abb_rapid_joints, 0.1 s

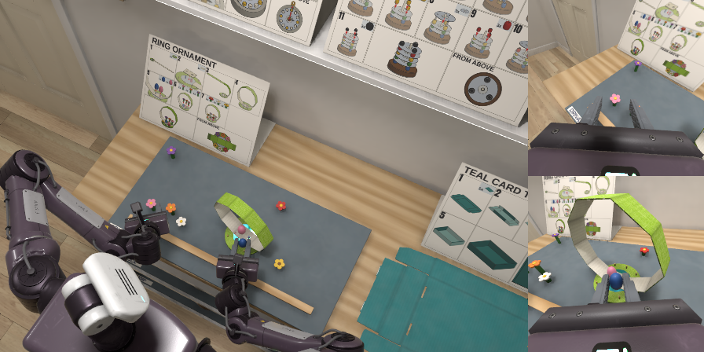R joints 52 37 -116 111 54 -46 -132, 474 -16 878, 85 33 -40, 36 -93 0, 23. L joints 85 50 -138 132 47 -105 -84, 423 258 938, 63 52 -57, 64 -77 0, 50. Torso joints 756. Base. Camera -43 -370 2398, 43 23 -87, 46 -89 -1
T_ROB_R: MoveAbsJ [51.7,37.2,-116.2,111.1,54.1,-46.3,-131.6], vmax, fine, tool0;
T_ROB_R: g_MoveTo 23.5;
T_ROB_L: MoveAbsJ [84.6,50.0,-138.5,131.6,47.5,-105.5,-83.9], vmax, fine, tool0;
T_ROB_L: g_MoveTo 49.6;
Set_torso [756.3];
Set_base [0.0,0.0,0.0];

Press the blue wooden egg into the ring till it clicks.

T_ROB_R: MoveAbsJ [53.1,36.5,-115.6,106.7,48.3,-44.9,-125.0], vmax, fine, tool0;
T_ROB_R: g_MoveTo 0.0;
T_ROB_L: MoveAbsJ [84.7,50.1,-138.5,131.7,47.5,-105.5,-83.9], vmax, fine, tool0;
